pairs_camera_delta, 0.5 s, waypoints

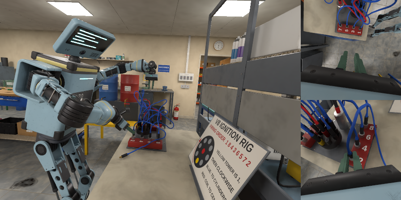R -116 205 948, 62 65 44, 46 15 -87, 13. L 4 -113 1335, -8 99 -10, -99 -7 14, 21. Base. Camera 455, 5 -99 -16

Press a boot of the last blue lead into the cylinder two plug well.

R: position x=+0 y=+12 z=+2 rotation rx=-0.3 ry=-0.1 rz=+0.9 grip=-13 | L: position x=+2 y=+1 z=+0 | base forward=+0 left=+0 turn_left=+0.0
